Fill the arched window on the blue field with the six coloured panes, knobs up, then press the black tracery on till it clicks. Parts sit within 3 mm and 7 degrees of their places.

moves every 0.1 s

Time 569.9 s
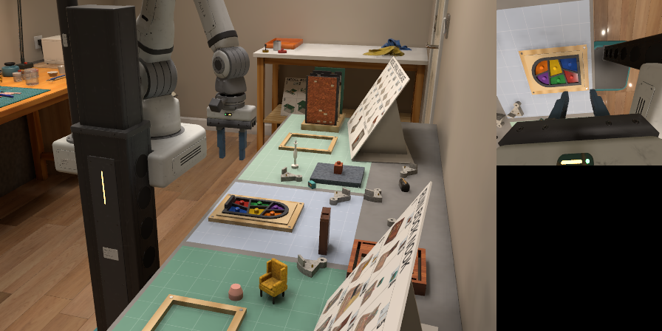C521 R490609552501600500404501528040e454474590

done
